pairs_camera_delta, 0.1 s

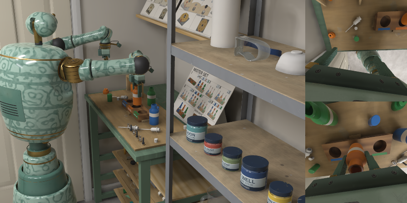R -88 -46 2265, 0 94 35, 47 31 -83, 51. L -281 -208 2404, 1 94 35, 14 35 -93, 110. Base. Camera 873, 0 -94 -35

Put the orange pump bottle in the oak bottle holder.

R: position x=-2 y=+1 z=-1 grip=-6 | L: position x=+0 y=+0 z=+0
